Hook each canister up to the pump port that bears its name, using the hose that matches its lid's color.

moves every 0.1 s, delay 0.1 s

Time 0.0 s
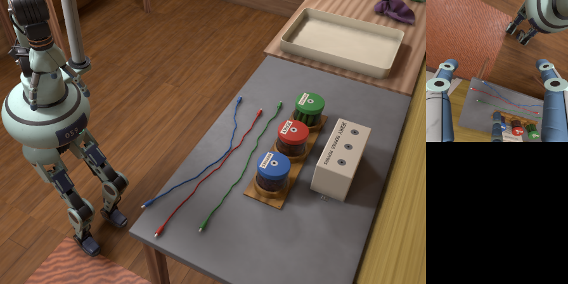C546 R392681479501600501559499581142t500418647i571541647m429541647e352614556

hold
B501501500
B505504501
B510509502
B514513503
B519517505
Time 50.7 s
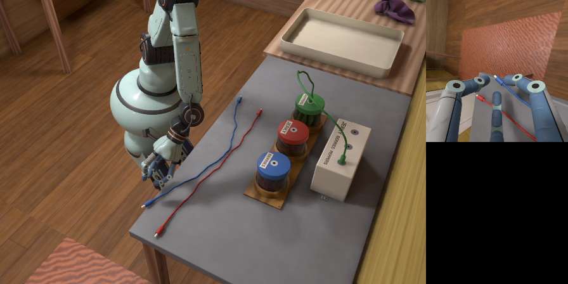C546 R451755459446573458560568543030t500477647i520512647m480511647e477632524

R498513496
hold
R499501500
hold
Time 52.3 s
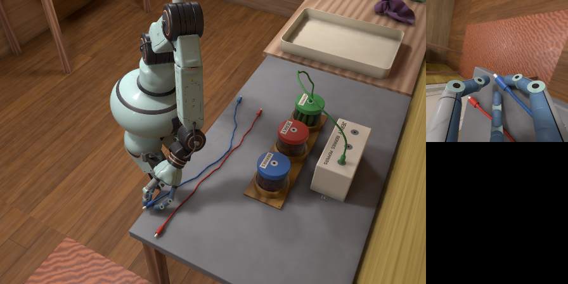C546 R452769446447571454553570547030t500477647i520512647m480511647e480645510

R508500490500494500500
R506502492500495500500
R503503496500497499500
R501503499
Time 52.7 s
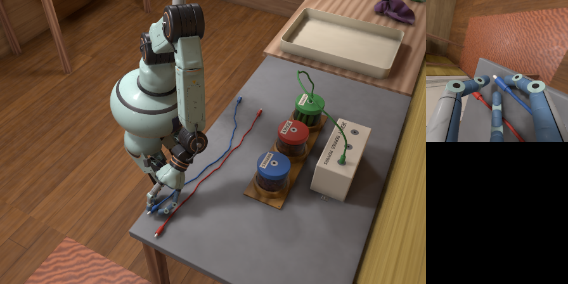C546 R455769442451571450549570551030t500477647i520512647m480511647e480646509

R499503501
R499503501m500501500
hold
Rm500503501
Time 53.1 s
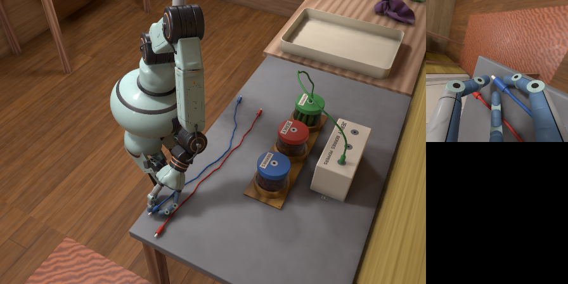C546 R455770442452571449549570552029t500477647i519510646m480509646e480646509

Ri501503501m500504501
R499501500
R499497500i501504501m500505501
R499493500
R499489501499499501500i501502501
R499489502500498501500i500499500m500499500
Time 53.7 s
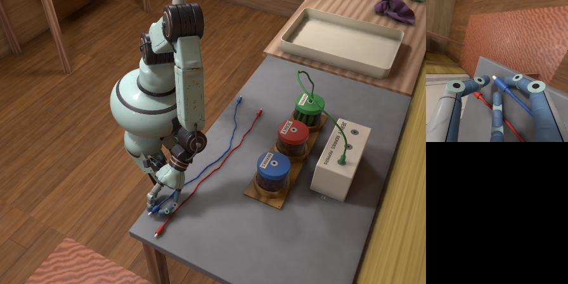C546 R455769442452571449549570552031t500477647i520513647m480513647e480645510

R499495503500497500500
R499502504500496500500m500498500
R500507503500497500500
R500509501
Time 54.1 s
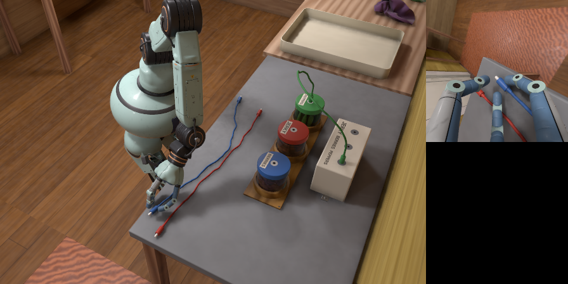C546 R455767443454571447546571554031t500477647i520512647m480512647e479643512

R500508500
R500507500
hold
hold
